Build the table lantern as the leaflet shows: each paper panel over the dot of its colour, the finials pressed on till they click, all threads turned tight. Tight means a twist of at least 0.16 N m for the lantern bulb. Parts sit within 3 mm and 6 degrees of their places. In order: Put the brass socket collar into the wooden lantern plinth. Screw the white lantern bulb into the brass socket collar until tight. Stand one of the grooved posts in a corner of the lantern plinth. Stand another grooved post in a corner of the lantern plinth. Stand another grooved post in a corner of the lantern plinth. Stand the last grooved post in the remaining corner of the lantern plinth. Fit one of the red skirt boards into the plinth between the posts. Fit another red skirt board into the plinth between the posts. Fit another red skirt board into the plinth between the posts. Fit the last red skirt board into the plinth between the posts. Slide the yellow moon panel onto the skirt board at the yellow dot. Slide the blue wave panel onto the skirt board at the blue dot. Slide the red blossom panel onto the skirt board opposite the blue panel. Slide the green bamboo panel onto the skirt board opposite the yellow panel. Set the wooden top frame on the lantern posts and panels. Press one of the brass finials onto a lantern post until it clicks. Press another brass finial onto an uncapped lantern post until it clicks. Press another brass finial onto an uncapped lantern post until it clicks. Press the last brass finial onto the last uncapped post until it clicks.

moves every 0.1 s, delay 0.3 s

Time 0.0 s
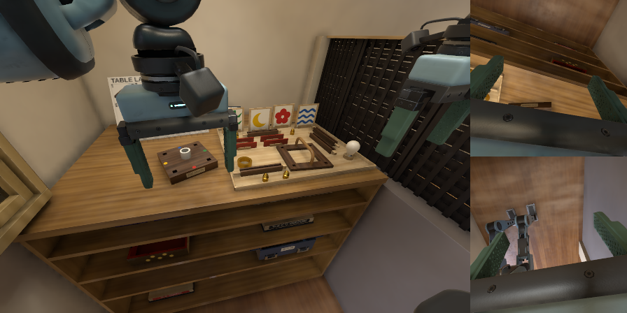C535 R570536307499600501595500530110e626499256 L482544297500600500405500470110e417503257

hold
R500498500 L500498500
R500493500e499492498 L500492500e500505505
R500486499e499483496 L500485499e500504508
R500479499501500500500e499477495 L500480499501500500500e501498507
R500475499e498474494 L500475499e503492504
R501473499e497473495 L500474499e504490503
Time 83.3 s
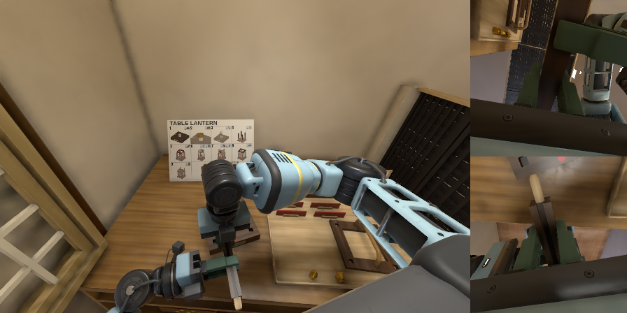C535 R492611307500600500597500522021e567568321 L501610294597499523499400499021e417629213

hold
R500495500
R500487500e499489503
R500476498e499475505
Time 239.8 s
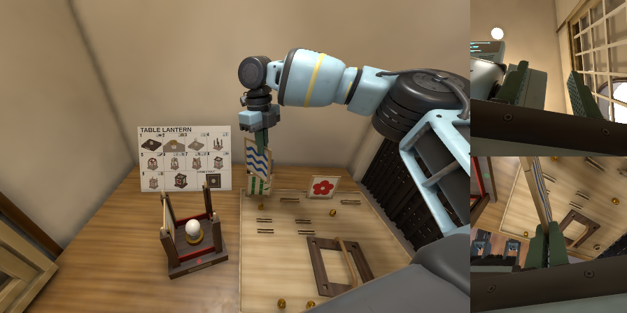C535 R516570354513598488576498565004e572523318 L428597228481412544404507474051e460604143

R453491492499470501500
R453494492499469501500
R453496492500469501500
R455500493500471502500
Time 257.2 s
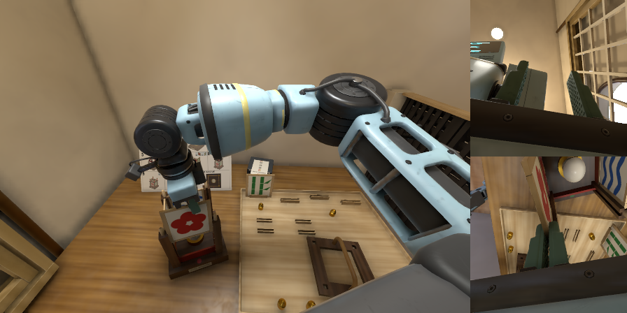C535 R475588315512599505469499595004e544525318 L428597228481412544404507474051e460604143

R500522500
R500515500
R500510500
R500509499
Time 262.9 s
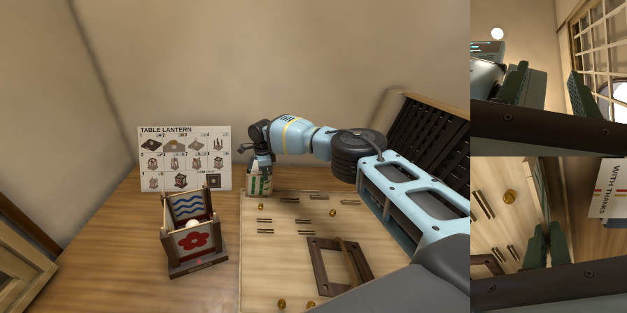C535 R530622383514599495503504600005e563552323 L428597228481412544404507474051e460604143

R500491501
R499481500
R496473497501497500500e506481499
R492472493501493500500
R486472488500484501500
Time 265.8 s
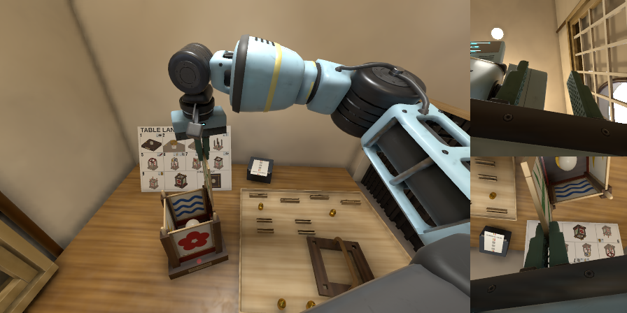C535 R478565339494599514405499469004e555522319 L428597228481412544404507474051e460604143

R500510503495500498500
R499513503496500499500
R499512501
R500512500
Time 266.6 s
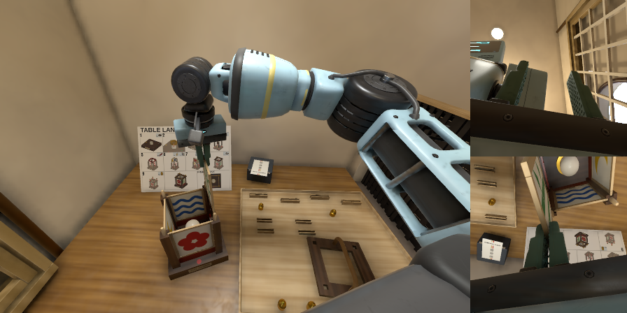C535 R478571340496599509405499469004e554524319 L428597228481412544404507474051e460604142

hold
R500501500
R500503500499501499500
R500504500
R500504501
R500504501
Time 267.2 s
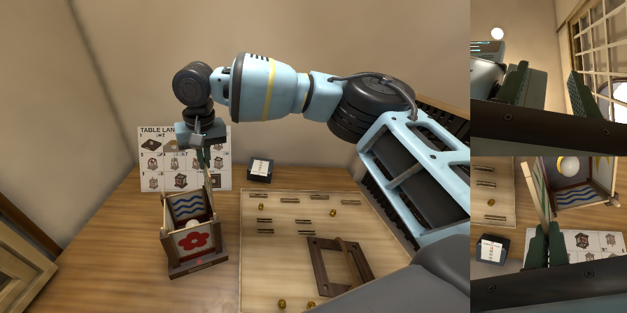C535 R478572340495599509405499469004e555525320 L428597228481412544404507474051e460604142

R500505501
R500505500
R500505500
R500503500
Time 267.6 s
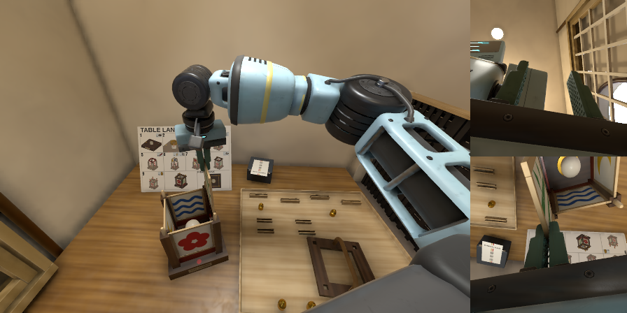C535 R478574340496600508405499470004e554526320 L428597228481412544404507474051e460604142

hold
hold
R501507497503500501500
R501515495505500502500
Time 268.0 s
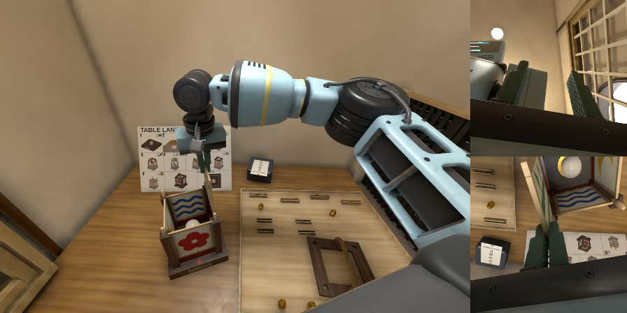C535 R478576340497600508405499470004e554527320 L428597228481412544404507474051e460604142

R501523496e506506501
R501528498501500501500
R500534499
R500539500
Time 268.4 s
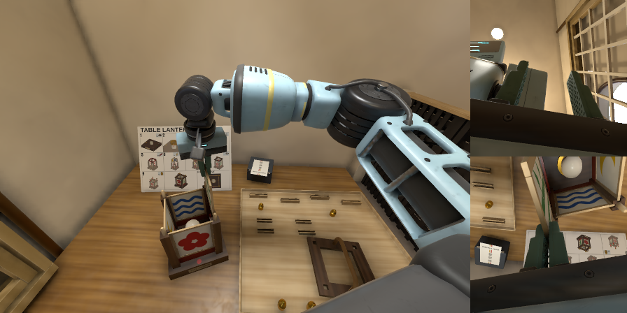C535 R478579339495599512405499470004e556528321 L428597228481412544404507474051e461604142

R500535500
R500530500
R500522500
R500515500
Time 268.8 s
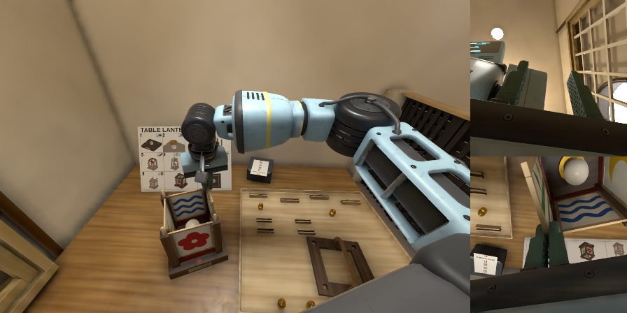C535 R478594339495599513405499470004e556535322 L428597228481412544404507474051e460604143

R500511500e499502500
R500509500
R500505500
hold
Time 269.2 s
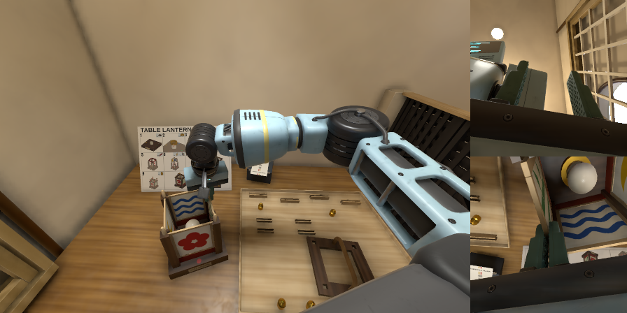C535 R478604339495599513405499470004e556540323 L428597228481412544404507474051e460604143

hold
hold
R500500500500500500512
hold
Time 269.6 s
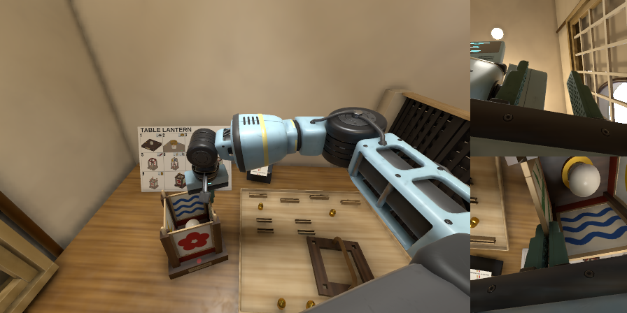C535 R478606339495599513405499470004e556541323 L428597228481412544404507474051e460604143

hold
hold
hold
hold
R500492500
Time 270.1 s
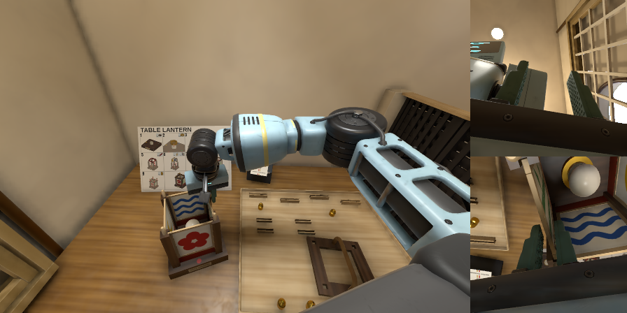C535 R478606339494599513405499470016e556541323 L428597228481412544404507474051e460604143

R500485500
R500477500
R500474500
R500475500
R500482500
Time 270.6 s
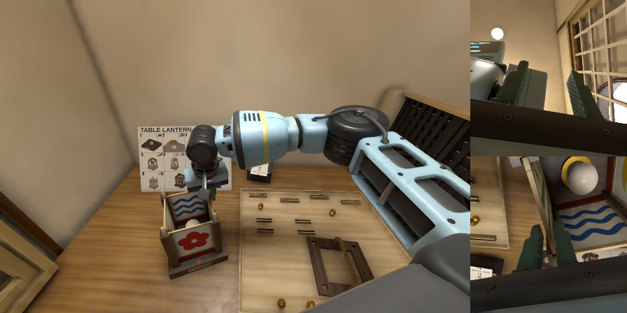C535 R478603339494599513405499470016e556539323 L428597228481412544404507474051e460604143

R500491500
hold
hold
hold
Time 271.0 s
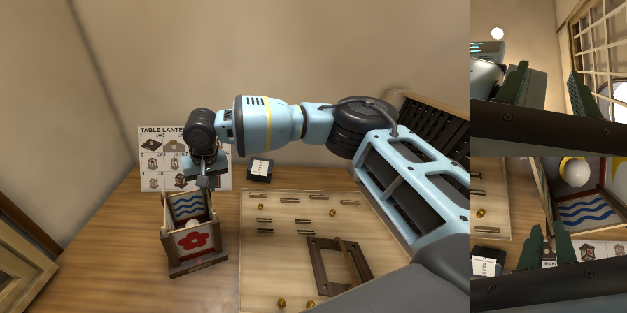C535 R478593339494599513405499470016e557535322 L428597228481412544404507474051e460604143

B500504497
B500511493
B501519489
B501525485
B501530482
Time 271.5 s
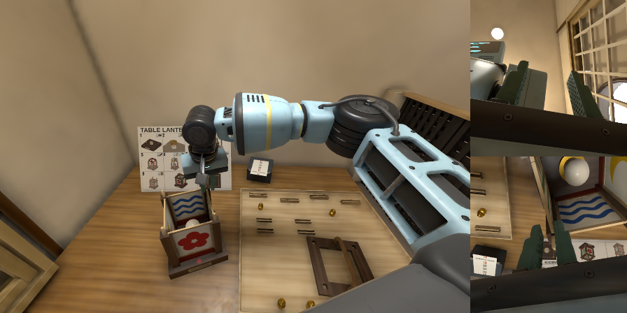C535 R478593339494599513405498470016e556535322 L428597228481412544404507474051e460604143

B501532480
B501532480
B501529481
R500500501 B501525484
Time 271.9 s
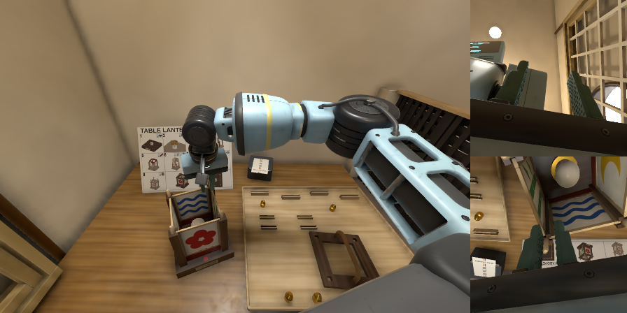C535 R478593339494599513405499470016e557535322 L428597228481412544404507474051e460604143

B501519488
B501512493
hold
hold
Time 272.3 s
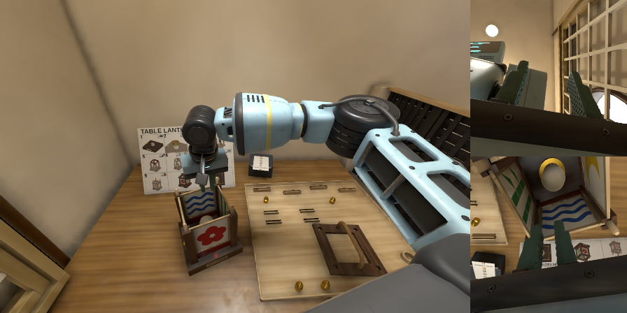C535 R478593339495599513405499470016e557535322 L428597228481412544404507474051e461604143

hold
hold
hold
hold
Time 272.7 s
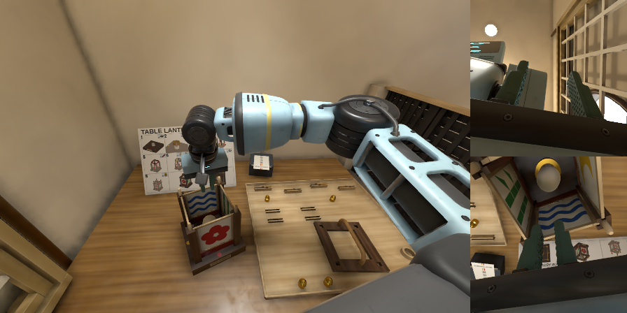C535 R478593339495599513405499470016e557535322 L428597228481412544404507474051e460604143

hold
hold
R509502499500501500505
R519504499499502500510
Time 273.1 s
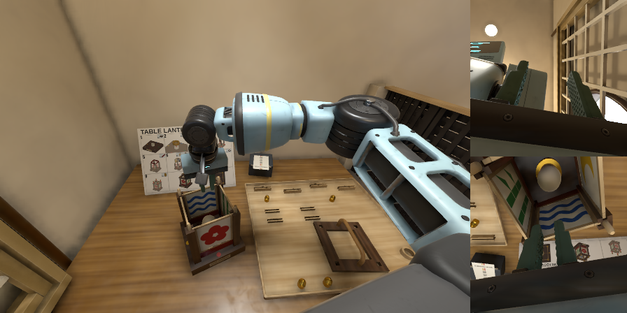C535 R478593339494599513405499470016e557535322 L428597228481412544404507474051e460604143

R531506499499502500500
R540508498498503500506
R547509497498504500500
R550511497498504499504e547503492
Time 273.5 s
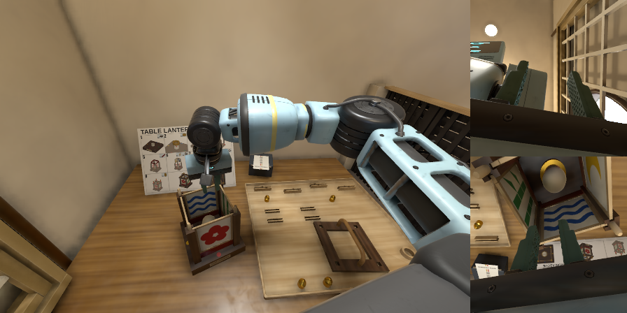C535 R482594339495599513404499471026e561535322 L428597228481412544404507474051e461604143

R552512497498504499500e547503489
R551512497498504500503e547506486
R551513497498504500500
R551514497498504499500
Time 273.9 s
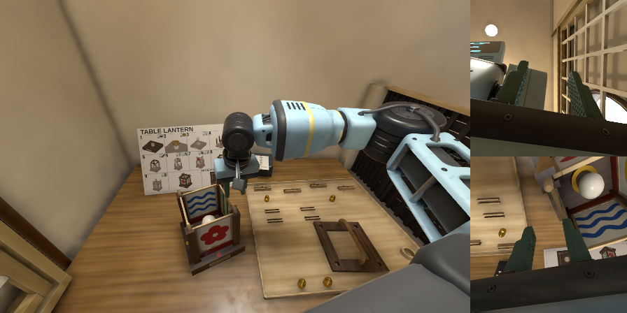C535 R501598338495599511403498476036e579537320 L428597228481412544404507474051e460604143

R551514497498504499500
R551514497498504499500
R551514497498505499500
R551514497498505499500e535506471
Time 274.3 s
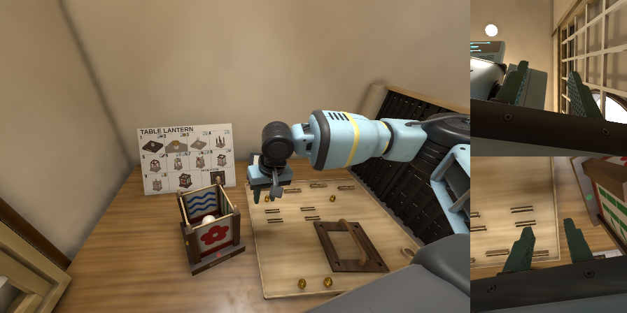C535 R523603336496600508402498482039e599541313 L428597228481412544404507474051e460604143

R551514497498504499500e533505469
R551514497498504499500
R552515497497504499500
R551514497498504499500
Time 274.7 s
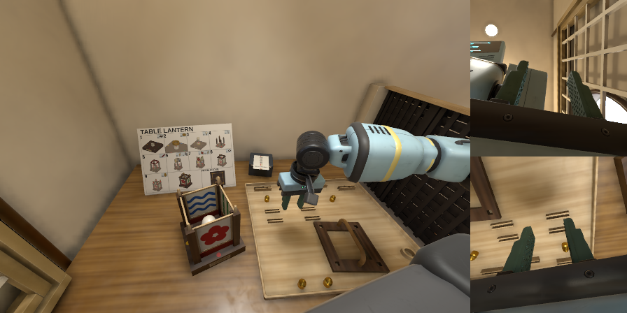C535 R545609335497600506401498489039e616545301 L428597228481412544404507474051e460604143

R551513497498504499500
R550513497498504499500
R547513497498504499500
R543512497499503499500
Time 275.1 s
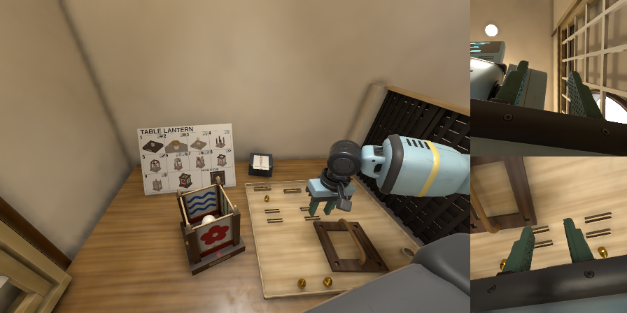C535 R567616334498600503400499495039e628548287 L428597228481412544404507474051e460604143

R534509498499503499500
R523506499
R512503499499501500500
hold
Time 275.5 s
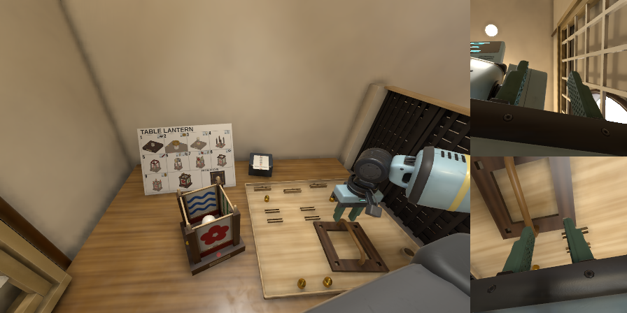C535 R588621333499600500400499500039e635550275 L428597228481412544404507474051e460604143

R500500500
hold
R500501500
R500505496
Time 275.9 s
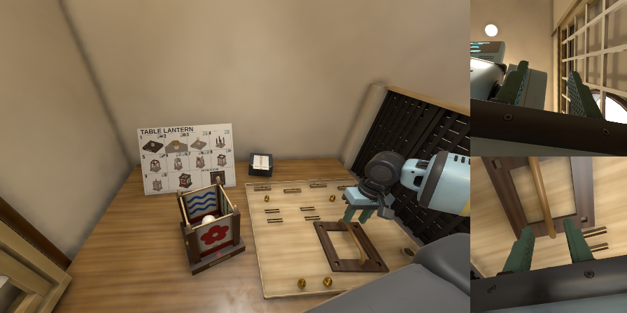C535 R594623332500600499400500502039e637551271 L428597228481412544404507474051e460604143

R500510492
R500516489
R500520488
R500521491
R500520496501500500500
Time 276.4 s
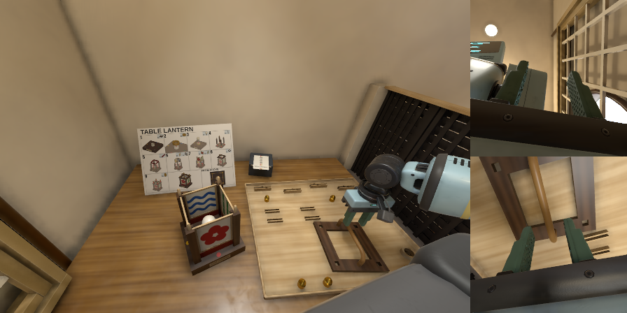C535 R594625331500600499400500502039e637551271 L428597228481412544404507474051e460604143

R499518498
R500515499
R500508500
R500503500
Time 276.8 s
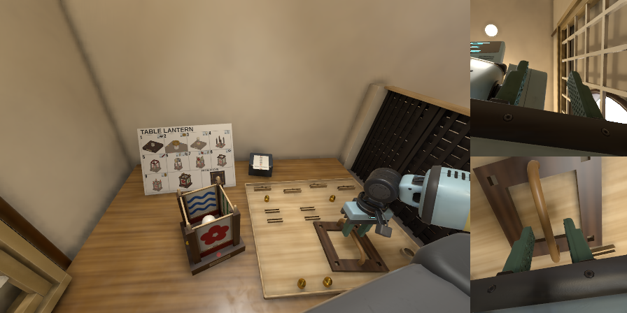C535 R594634327500600500400500502039e637552270 L428597228481412544404507474051e460604143

hold
R500500500500500500461
hold
hold
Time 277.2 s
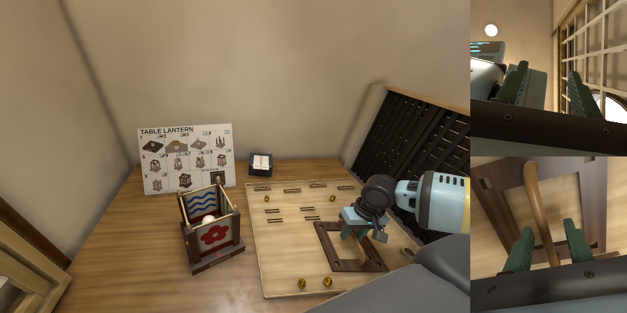C535 R594638327500600500400500502039e637552271 L428597228481412544404507474051e460604143

hold
hold
hold
hold
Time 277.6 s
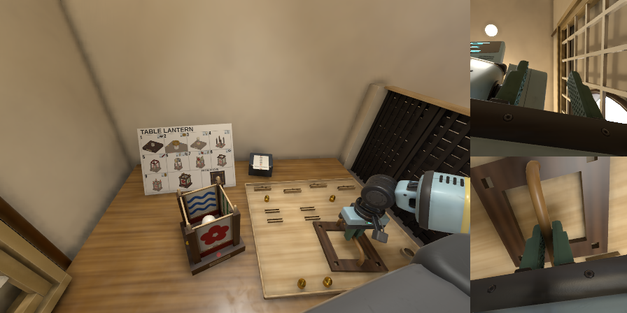C535 R594638327500600500400500502011e637552271 L428597228481412544404507474051e460604143

hold
R500491500
R497482501
R488475506500503500500
R479473511500507500500
R469471516500510500500
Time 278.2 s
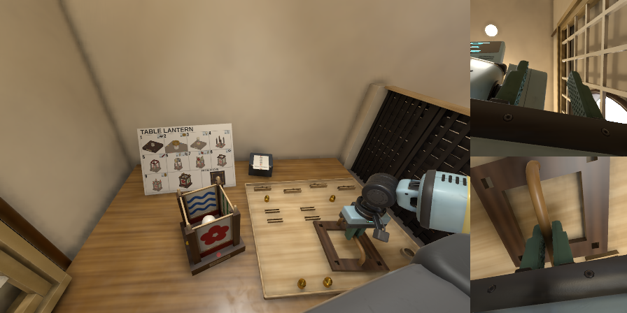C535 R594635327500600500400500502011e637552271 L428597228481412544404507474051e460604143

R463470518500512500500
R460470518500513500500e482491533
R460470516500513500500e480488533
R459469515500513500500
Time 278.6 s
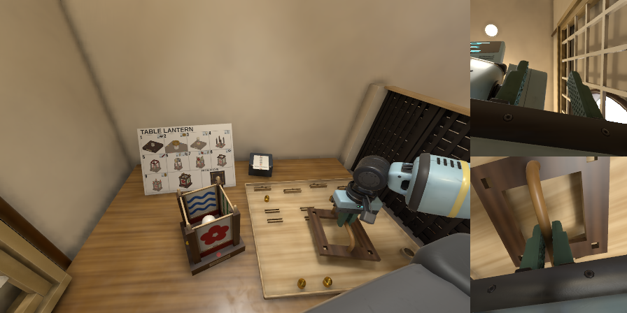C535 R583624332500600500401500514011e635551275 L428597228481412544404507474051e460604143

R458471512500513500500
R458470511501512500500
R457470509500512500500
R456470507500512500500
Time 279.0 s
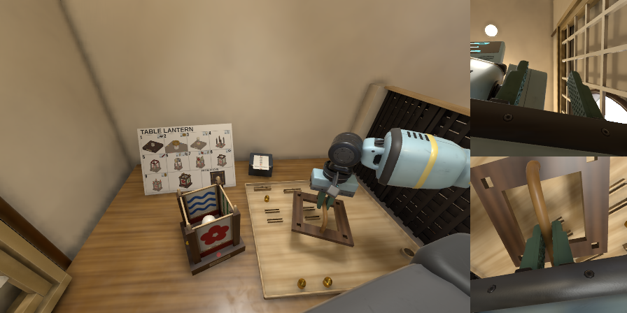C535 R566611339500600499406500533011e627547289 L428597228481412544404507474051e460604143

R456471505500512500500e469483525
R456471503500512500500e468481523
R455471502500512500500e466482521
R455473500500512500500e464484520
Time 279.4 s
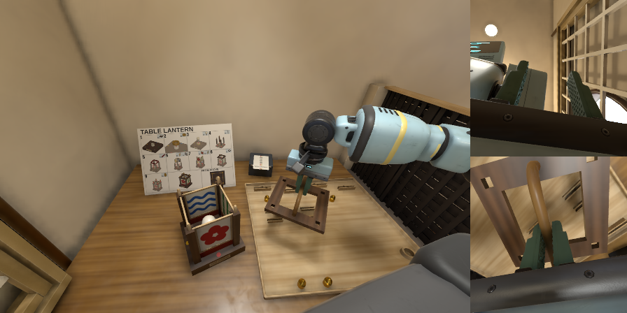C535 R547598342500600499413500550011e615542302 L428597228481412544404507474051e460604143

R454473499501512501500e464483517
R453479496500513500500e461485516
R451481495500513500500e458486514
R449487493500512500500e457488512
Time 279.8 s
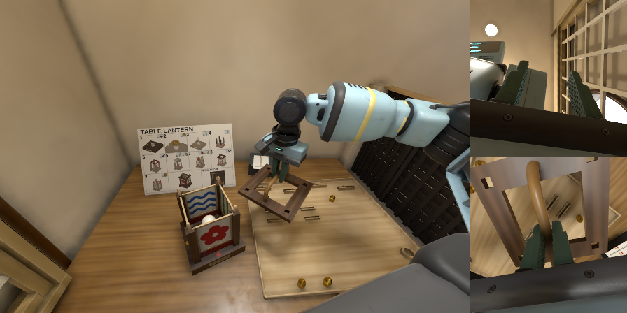C535 R528586343499600499424500565011e600534311 L428597228481412544404507474051e460604143

R448492491500512501500e456490510
R448497489501512501500e455493508
R449498488501512500500e455494505
R453501488500511500500e457497503
